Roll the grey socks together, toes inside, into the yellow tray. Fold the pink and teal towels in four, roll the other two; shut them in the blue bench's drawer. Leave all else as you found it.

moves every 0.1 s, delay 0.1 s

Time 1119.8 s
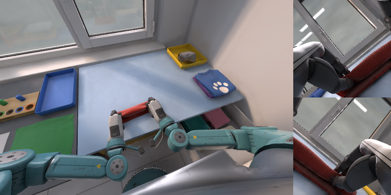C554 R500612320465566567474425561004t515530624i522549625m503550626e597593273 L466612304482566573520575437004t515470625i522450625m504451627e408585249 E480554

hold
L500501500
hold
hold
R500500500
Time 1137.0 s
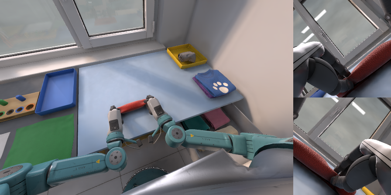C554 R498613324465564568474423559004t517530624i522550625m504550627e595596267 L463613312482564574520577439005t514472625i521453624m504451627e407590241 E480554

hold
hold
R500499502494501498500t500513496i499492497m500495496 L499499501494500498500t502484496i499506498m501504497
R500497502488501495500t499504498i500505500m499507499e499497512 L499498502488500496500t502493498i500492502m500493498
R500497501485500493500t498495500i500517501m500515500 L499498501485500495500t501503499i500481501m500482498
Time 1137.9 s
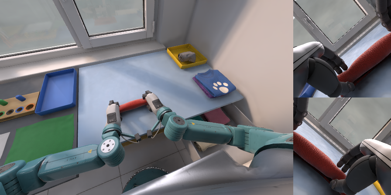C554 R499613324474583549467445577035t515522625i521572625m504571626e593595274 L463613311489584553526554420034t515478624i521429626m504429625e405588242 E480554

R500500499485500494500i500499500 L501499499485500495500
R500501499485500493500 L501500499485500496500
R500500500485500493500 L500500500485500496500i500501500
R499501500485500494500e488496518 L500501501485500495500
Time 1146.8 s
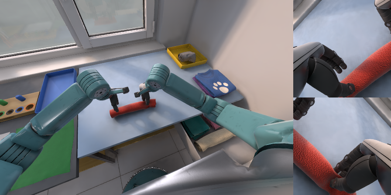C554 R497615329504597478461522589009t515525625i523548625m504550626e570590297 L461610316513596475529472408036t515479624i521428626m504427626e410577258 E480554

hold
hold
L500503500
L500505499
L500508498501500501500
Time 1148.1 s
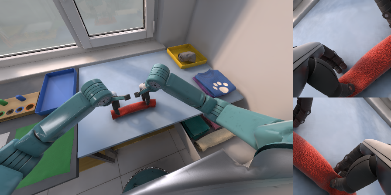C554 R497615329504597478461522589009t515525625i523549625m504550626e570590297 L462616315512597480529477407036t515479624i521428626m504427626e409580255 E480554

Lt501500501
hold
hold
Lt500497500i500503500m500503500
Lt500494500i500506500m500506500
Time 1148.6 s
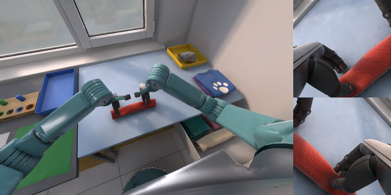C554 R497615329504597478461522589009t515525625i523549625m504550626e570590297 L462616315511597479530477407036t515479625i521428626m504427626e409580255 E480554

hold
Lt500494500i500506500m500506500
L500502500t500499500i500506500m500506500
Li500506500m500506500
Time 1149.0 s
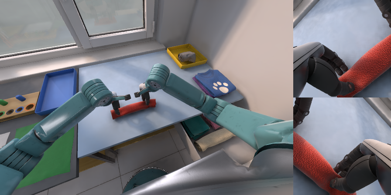C554 R497615329504597478461522589009t515525625i523549625m504550626e570590297 L462616315511597479530477407027t515476625i521435626m504435626e409580255 E480554

Li500506500m500506500
Li500506500m500506500
Li500506499m500506499
Li500507499m500506499
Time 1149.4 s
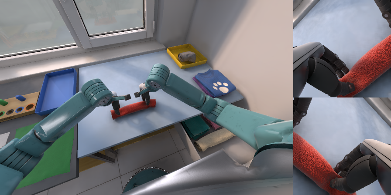C554 R497615329504597478461522589009t515525625i523549625m504550626e570590297 L462616315512597479530477407021t515477625i521442626m504442626e409580255 E480554

Li500506499m500506499
Lt500498499i500505500m500505500
Li500505500m500505500
Li500506499m500506499
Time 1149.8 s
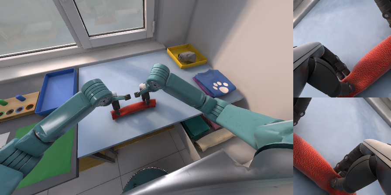C554 R497615329504597478461522589009t515525625i523549625m504550626e570590297 L462616315511597480530477407017t515479625i521447626m504447626e409580255 E480554

Li500506498m500506499
Lt500490499m500502498
Lt501484498i499507498m500503498
Lt501480496i499509496m500504497
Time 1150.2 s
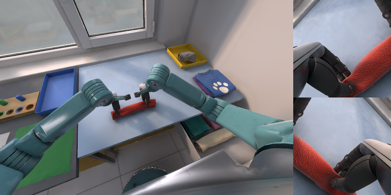C554 R497615329504597478461522589009t515525625i523549625m504550626e570590297 L462616315511597480530477407014t515480625i521450625m504450626e409580255 E480554

Lt501481496i499510496
Lt501482496m500505498
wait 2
L500502499i498509496m501505498
Lt501482495
hold
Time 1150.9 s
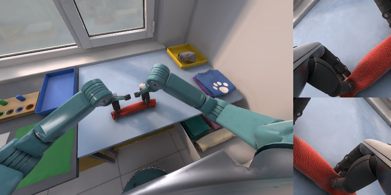C554 R497615329504597478461522589009t515525625i523549625m504550626e570590297 L462616315511597480530477407009t516476625i521452625m504452625e409580255 E480554

Lt501482496
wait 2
L500503499i500510496
hold
Lt501482496m500505498
L500503499500500500500
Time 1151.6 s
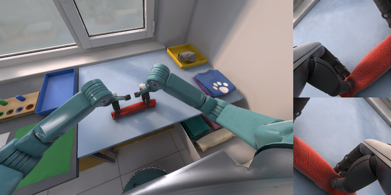C554 R497615329504597478461522589009t515525625i523549625m504550626e570590297 L462615315511597480530477407008t516475625i520452625m504452625e409580255 E480554

Lm501506498
Lt501481495
hold
hold
R500496499502500501500 L500497499502500501500
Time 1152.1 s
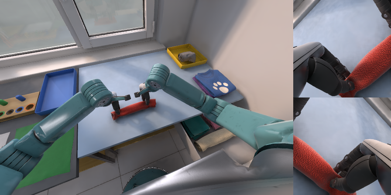C554 R497615329504597478461522589009t515525625i523549625m504550626e570590297 L462615315512597480530477407007t516475625i520452625m505452625e409580255 E480554

R501490498503500501500 L501490498504499501500e496496501
R500487500504498502500 L501487497504496500500
R499486502503495503500 L501486495504493500500
R499486502503494503500t501521495 L501486494504492499500
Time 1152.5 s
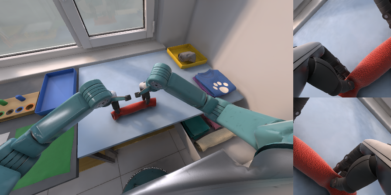C554 R497613328503598480461519590009t515526625i523548625m504550626e570589297 L462613314511598483531481407006t516474625i520452625m505453626e408579255 E480554

R499486502503494502500 L502487494504492499500
R497491503502493502500 L502492494503491500500
R496495504501492501500m501492496 L502496494502490500500
R496498504501492501500 L502498494501490500500
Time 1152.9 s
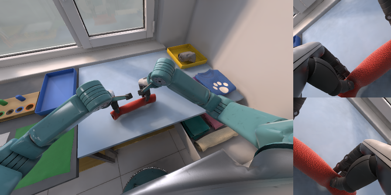C554 R496607330501599485451513586008t516526626i523549625m504550627e572587299 L463607312514599491543486411006t515474625i520452625m505452626e409580255 E480554

R496498504501492501500 L502498495501491500500
R497498504501492501500 L503498495502491500500
R496497504501492501500 L503498494502490499500
R496498504501491501500 L502498494502490499500e505500502
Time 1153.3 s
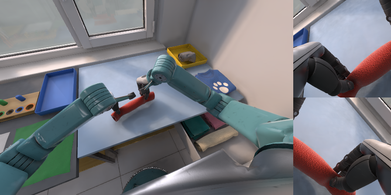C554 R495606331501599487441511580008t517526626i524549625m505550626e572586300 L464606310515599496555488417006t515474625i520452625m505452626e412582255 E480554

R496498504501491501500 L502497495501491500500e497488509
R495498504501491501500 L503498495501490500500e491476516
R494499505500490501500 L503499495501489500500e491471518
R493500505500489501500 L503499495501489499500e494471517
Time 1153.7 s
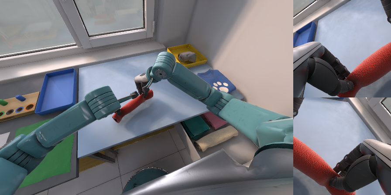C554 R493605333502599489431510572008t517526626i524549625m505550626e572584302 L465605308516599500566490426006t514473625i520452625m505452626e411578259 E480554

R493499505501489501500 L504499495501489499500e497473516
R493499504501489501500 L504499495502489499500e500475515
R493500504500489500500 L503499495501489500500e502478514
R496500503500493500500 L502500497501493500500e502486508
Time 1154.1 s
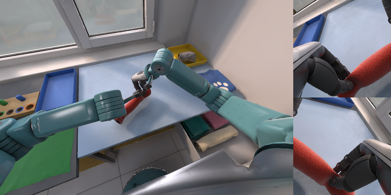C554 R490605335503599489421508560008t518526626i524549625m505549626e571583303 L466605306516598506577491437006t514473625i520452625m505452626e410566265 E480554

hold
R500500500
hold
L500500500
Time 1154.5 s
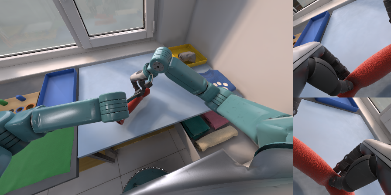C554 R489605336503599490417509555008t518526626i524549625m505549626e570582304 L467605305516598508581491442006t513473625i520452625m505452626e410563268 E480554

hold
hold
B500500496
B500500488
B500500479
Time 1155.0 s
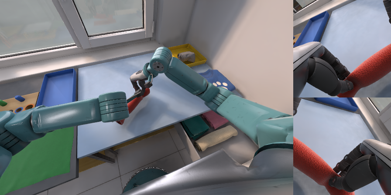C554 R489605336503599490417509555008t518526626i524549625m505549626e570582305 L467605305516598508581491442006t513473625i520452625m505452626e410563267 E480554

B500500470
B500500462
B500500455
B500500448
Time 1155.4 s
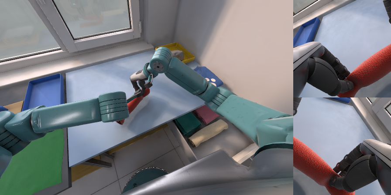C554 R489605336503599490417508555008t518526626i524549625m505549626e568582305 L467605305516598508581491442006t514473625i520452625m505452626e409563266 E480554

B500500441
B500500436
B500500431
B500500427
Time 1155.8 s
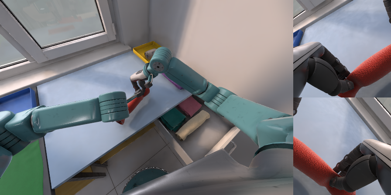C554 R489605336503599490417508555008t517526626i524549625m505549626e570582304 L467605305516598507581491442006t515473625i520452625m505452626e410563267 E480554

B500500424
B500500422
B500500420
B500500420
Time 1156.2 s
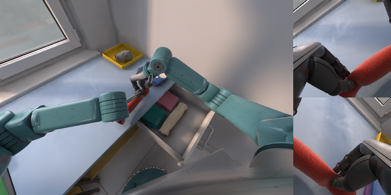C554 R489605336503599490417508555008t515526626i524549625m505550627e567582306 L467605305516598507581491442006t516474625i520452625m505453626e408563264 E480554

B500500421
B500500422
B500500425
B500500429
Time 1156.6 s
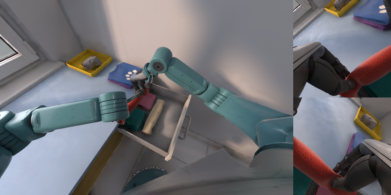C554 R489605336503599490417508555008t513527625i524549625m505550627e567582306 L467605305516598507581491442006t517473625i520452625m505453625e409563265 E480554

B500500433
B500500438
B500500444
B500500451
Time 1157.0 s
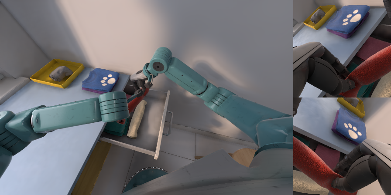C554 R489605336503599490417508555008t512527625i523549625m505551627e568582305 L467605305516598507581491442006t518473625i520452625m505453625e409563265 E480554

B500500458
B500500466
Rt505520495 B500500474
B500500483
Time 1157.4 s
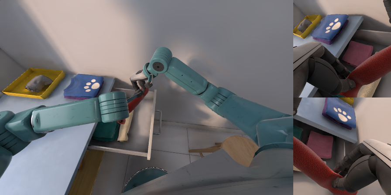C554 R489605336503599490417508555007t511527625i523548625m505551627e569582305 L467605305516598508581491442005t518473625i520452625m505454625e410563267 E480554

B500500492
hold
hold
R495505498500496500500 L499505496500496500500e500498501
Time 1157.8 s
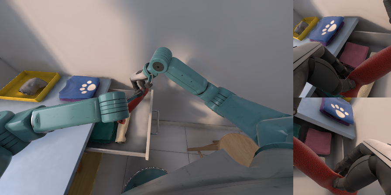C554 R489605336503599490417508555007t511527625i523548625m505551627e570582304 L467605305516598508581491442005t518473625i520452625m505454625e411563268 E480554

R490511497500492500500 L499510492500493500500e501496502
R487513496500491500500 L499513490500491500500e502496503
R488513496500491499500 L499513490500491499500e503498503
R492513496500492499500 L501512492500491499500e505500503
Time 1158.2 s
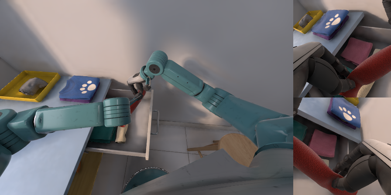C554 R485609335504599490412509546008t512527625i523548625m505551627e568583304 L466609302515598510587491451005t518473625i520452625m505454625e411562268 E480554

R495512496500492500500 L504512493499492500500e508502503
R497512497500493500500 L506512493499493500500e509503503
R498513497500493500500 L507513493499493499500e509504502
R497513497499493499500 L506513493500493499500e508505502
